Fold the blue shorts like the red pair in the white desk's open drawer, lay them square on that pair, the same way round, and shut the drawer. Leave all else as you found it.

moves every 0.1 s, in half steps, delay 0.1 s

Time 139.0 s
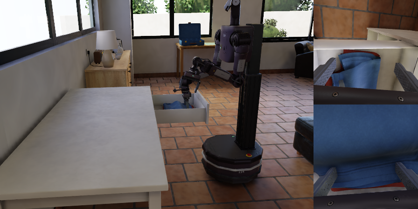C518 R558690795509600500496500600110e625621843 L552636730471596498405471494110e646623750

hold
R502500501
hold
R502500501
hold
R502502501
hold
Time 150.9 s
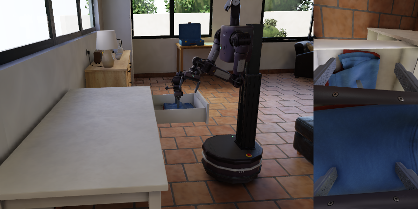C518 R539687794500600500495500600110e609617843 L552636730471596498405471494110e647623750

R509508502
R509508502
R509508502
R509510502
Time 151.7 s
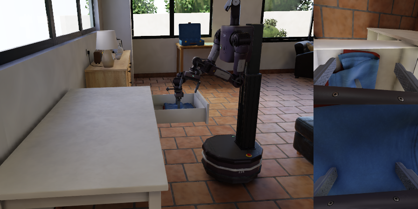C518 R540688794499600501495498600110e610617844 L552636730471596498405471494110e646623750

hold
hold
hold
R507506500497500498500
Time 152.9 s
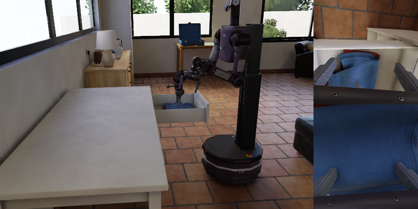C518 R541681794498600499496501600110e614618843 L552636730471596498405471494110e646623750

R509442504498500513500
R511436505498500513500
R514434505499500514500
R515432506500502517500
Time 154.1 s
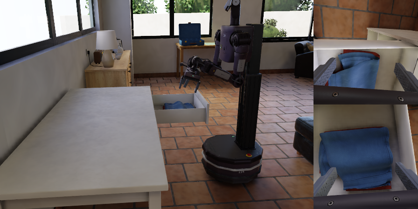C518 R552641798457590496495502600110e630622860 L552636730471596498405471494110e646623750

R516468505499500514500e493496530
R515472503499500512500e491494528
R513476502498500509500
R508486503
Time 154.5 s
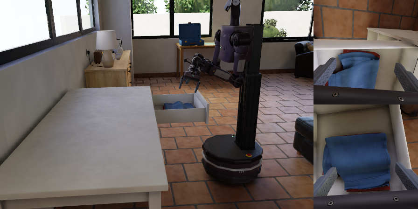C518 R555635799449586495495502600110e629621866 L552636730471596498405471494110e646623750

R503496502500500503500
hold
hold
R515510496499500502491
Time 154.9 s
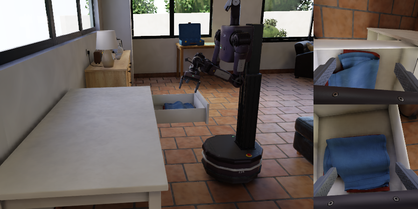C518 R555635799448585496495502600110e628621868 L552636730471596498405471494110e646623750

R529522494500502503481
R535528493502500504500
R536530494499500504469
R539530494499500504500
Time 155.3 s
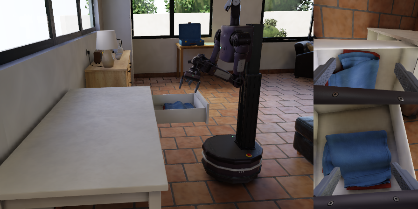C518 R563641798445583496496502600079e622617877 L552636730471596498405471494110e646623750

R540530492501500506484
R542528491501500506500
R544526490499500504490
R547522490500500503500
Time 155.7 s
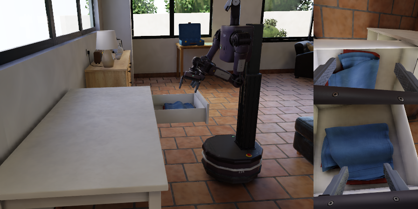C518 R571647796441581496496501600056e611610883 L552636730471596498405471494110e646623750

R545520489500500503489
R545518489
R545518489499500502488
R544516490500500503500
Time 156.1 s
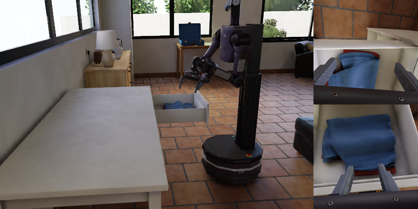C518 R581651794440580496496501600033e605609880 L552636730471596498405471494110e646623750

R540514492500500503493
R538512496
R537510500500500500492
R536508502
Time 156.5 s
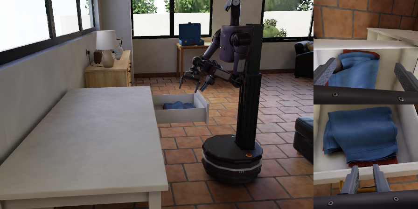C518 R589654793439579497496501600018e603609878 L552636730471596498405471494110e646623750

R533508502500500500493
R526510502
R518512503
R510516503
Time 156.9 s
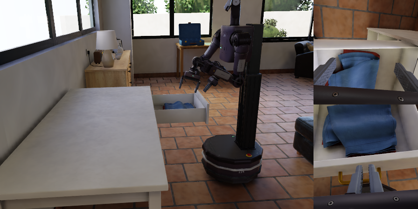C518 R594656793439579497496501600011e603609876 L552636730471596498405471494110e646623750

R504522501500500500497
R503528500
R503530500500500500494
R502534501
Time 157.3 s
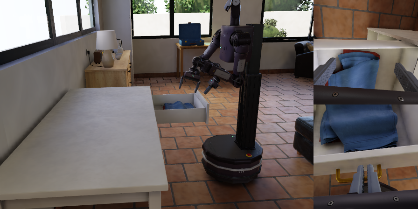C518 R595662793439579497496501600000e599608874 L552636730471596498405471494110e646623750

R502534501
R502534501
R502530501
R502518501
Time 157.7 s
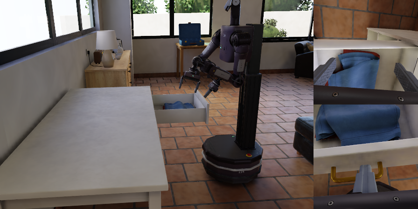C518 R595670793438579497496501600000e595606870 L552636730471596498405471494110e646623750

hold
hold
hold
R498500499
R494500498
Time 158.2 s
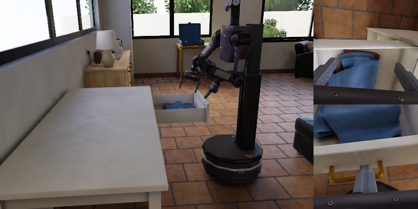C518 R595670793439579497496501600000e594605869 L552636730471596498405471494110e646623750

R490498500
R490498500499500502500
R488498499
R486500499500498503500
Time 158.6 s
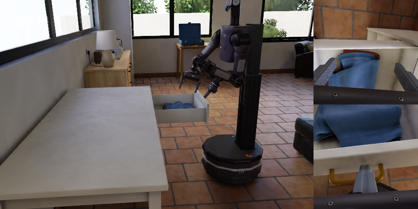C518 R592670793438579496496502600000e593604869 L552636730471596498405471494110e646623750

R483500500
R481498499500500503500
R471498499499502504500
R467498498
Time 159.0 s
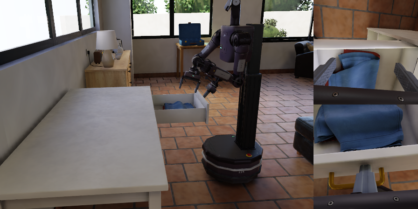C518 R590671793437578496495501600000e591603869 L552636730471596498405471494110e646623750

R464498498499500504500
R464498498500500507500
R462498497
R462498497501500506500
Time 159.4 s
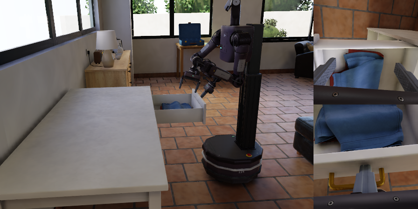C518 R584671792435576496495501600000e587600868 L552636730471596498405471494110e646623750

R460498498500500507500
R460498498
R457498498498502506500
R457498498500502507500
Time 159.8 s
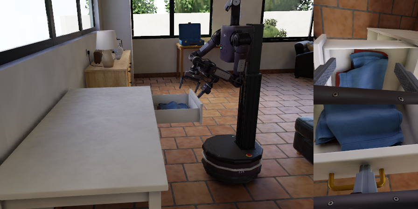C518 R577671792434575495495501600000e583595866 L552636730471596498405471494110e646623750

R457498498500500507500
R457498498500500507500
R454498498
R452498497500502507500
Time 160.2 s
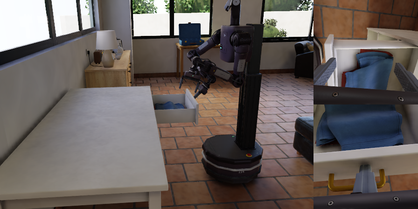C518 R569671791431572495494501600000e578590863 L552636730471596498405471494110e646623750

R452498497500502507500
R452498497500500507500
R452498497500500507500
R450498498500500507500
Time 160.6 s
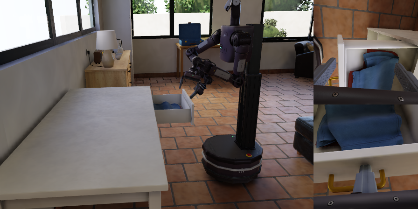C518 R560671791428570495494501600000e575585860 L552636730471596498405471494110e646623750

R450496498500502507500
R450496498498502509500
R450496498
R450496498500500507500
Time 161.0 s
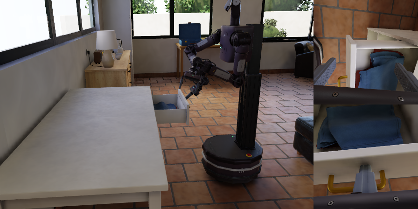C518 R551671790426567495494501600000e572580857 L552636730471596498405471494110e646623750

R450496498500500507500
R451496499498502506500
R450496498498502506500
R450496498500502507500
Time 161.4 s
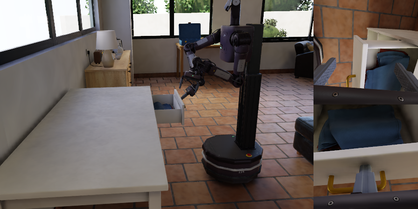C518 R542671790424565495494502600000e570575854 L552636730471596498405471494110e646623750

R450496498
R452496497499500504500
R452496497500500507500
R452496497
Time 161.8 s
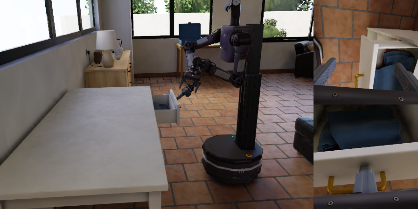C518 R532671789422562495494501600000e569573851 L552636730471596498405471494110e646623750

R452496497498502506500
R452496497
R454496498499500504500
R456496500501500506500
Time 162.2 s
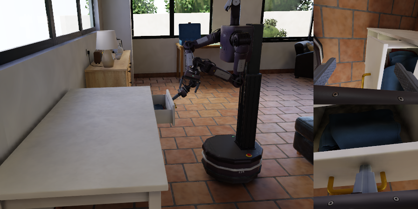C518 R524671788421561495495502600000e568571849 L552636730471596498405471494110e646623750

R457496498
R457496498
R458496499499500504500
R458496499
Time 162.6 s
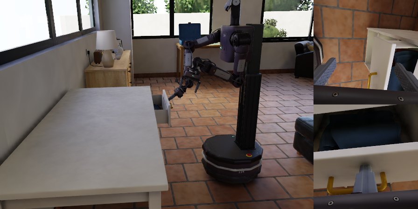C518 R516671788420559495494501600000e568570847 L552636730471596498405471494110e646623750

R461496499
R461496499e503510500
R464496498499502504500
R466496500
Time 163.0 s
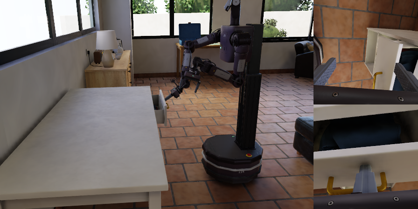C518 R509671787419559495494501600000e568571846 L552636730471596498405471494110e646623750

R467496501
R468496499e503508500
R470496500e504514501
R473496500498500503500e504510501
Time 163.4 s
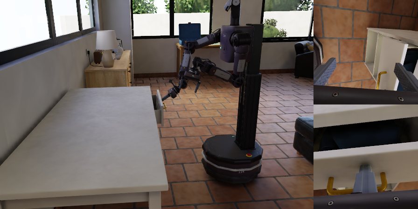C518 R504671787419558495495501600000e569573846 L552636730471596498405471494110e646623750

R474496501
R476496499
R477496501
R480496500500500503500
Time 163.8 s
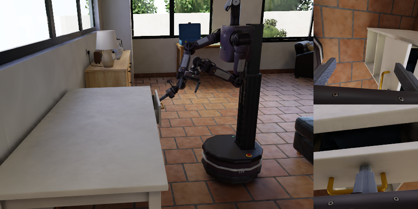C518 R499671787418557494494502600000e569574845 L552636730471596498405471494110e647623750

R483496500
R484496501
hold
hold
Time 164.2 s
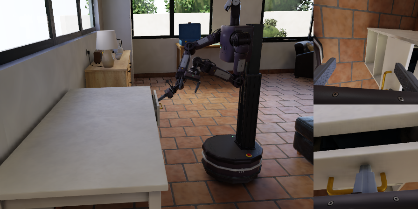C518 R498671787418557494494501600000e570574844 L552636730471596498405471494110e647623750

hold
R492496501
R487496501
R482496501e504512501
R480496500e505516504
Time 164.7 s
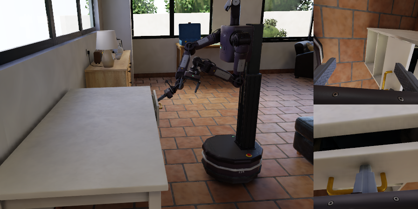C518 R496671787418557494494501600000e570575845 L552636730471596498405471494110e647623750

R482496501
R482496501
R482496501
R482496501
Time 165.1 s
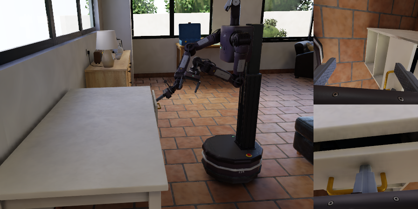C518 R494671786418557494494501600000e570576845 L552636730471596498405471494110e646623750

R482496501
R482496501
R482494501
R482494501
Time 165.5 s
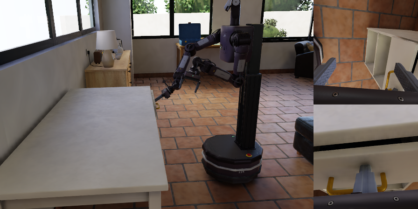C518 R491671786418557494494501600000e571576843 L552636730471596498405471494110e646623750

R483494503
R483494503
R482494501
R482494501
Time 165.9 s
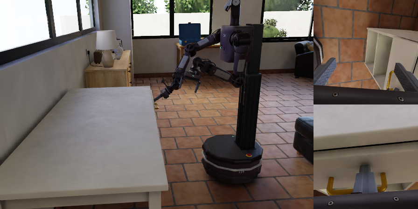C518 R489671786418557494494501600000e571577842 L552636730471596498405471494110e646623750

R482494501
R482494501
R482494501
R482494501
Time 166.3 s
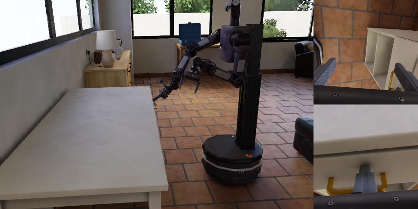C518 R486671786418557494494501600000e572578841 L552636730471596498405471494110e646623750

R482494501
R482494501
R476494502
R499498502499500502500
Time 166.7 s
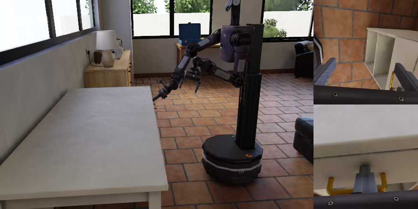C518 R486671786419558494494501600000e572579839 L552636731471596498405471495110e646623750

R500496503
hold
hold
R499498502
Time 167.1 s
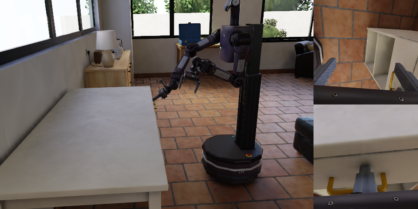C518 R486671786418557494494502600000e571578841 L552636730471596498405471494110e646623750

hold
R500496503500502503510
R506494502500502503507
R512494501499502502509
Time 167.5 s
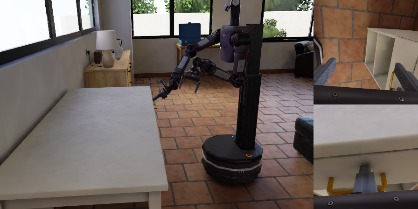C518 R486671786418556495495501600000e571578841 L552636730471596498405471494110e646623750

R522494501
R525492503500500500509
R528490506
R534488505500502500511
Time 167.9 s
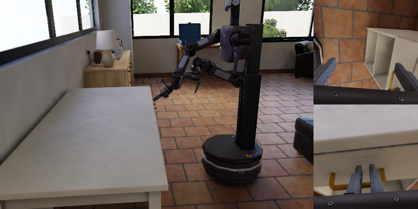C518 R491670786418556495495502600013e570576844 L552636730471596498405471494110e647623750

R540484507
R546480509500500497523
R555476513500500493500
R563472516502500491531
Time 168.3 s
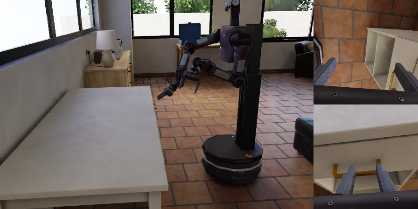C518 R501666788419559495495502600047e568572852 L552636730471596498405471494110e647623750

R567466520502500491500
R566464521500500493524
R561464522499502494500
R555468523501502496512e502490538
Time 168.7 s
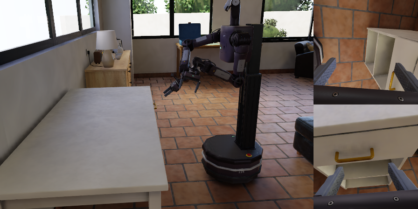C518 R514658792422563496496502600085e568568863 L552636730471596498405471494110e647623750

R548470523501500496500
R545470520501500496509
R540474520
R534478518501500498506
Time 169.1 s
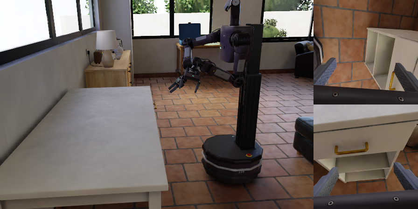C518 R524652797424565496496502600104e569567871 L552636730471596498405471494110e646623750

R529480514501500498500
R525484511
R515492506
R504496501
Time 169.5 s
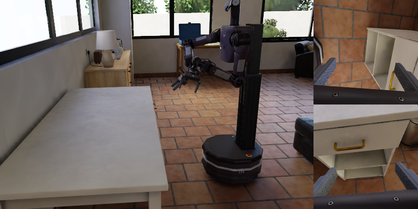C518 R529649799425566496496501600110e571568875 L552636730471596498405471494110e646623750

hold
hold
R502498501
hold
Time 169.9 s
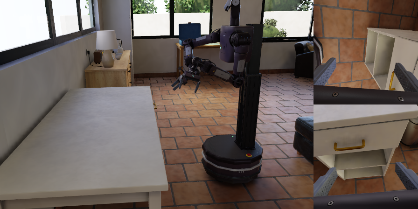C518 R529649799425566496496501600110e571568875 L552636730471596498405471494110e646623750

hold
hold
hold
hold
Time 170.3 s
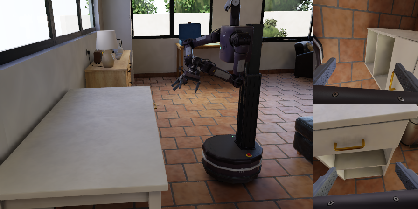C518 R529649799425566496496501600110e571568875 L552636730471596498405471494110e646623750

hold
hold
hold
hold
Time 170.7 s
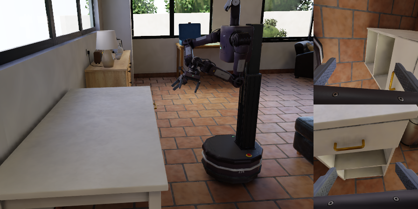C518 R529649799425566496496501600110e571568875 L552636730471596498405471494110e646623750

done
